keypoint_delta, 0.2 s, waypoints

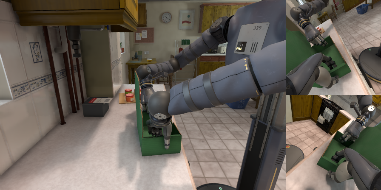R 55 344 699, 13 99 1, 12 0 -99, 24, tips 15 27 125, 24 66 125, 6 66 125, -10 40 64, -21 38 57. L 77 350 497, 14 99 2, 11 1 -99, 24, tips 15 -27 124, 24 -66 126, 6 -66 125, -10 -40 59, -22 -40 57. Base. Camera 1305, 0 32 95, 100 1 0

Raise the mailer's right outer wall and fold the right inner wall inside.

R498510499505498497504499506t500501500i500500500m500500500r499502512l501500501 L496516497507500500507500500t500500501i500500500m500500500r499498513l500500502 B500500500
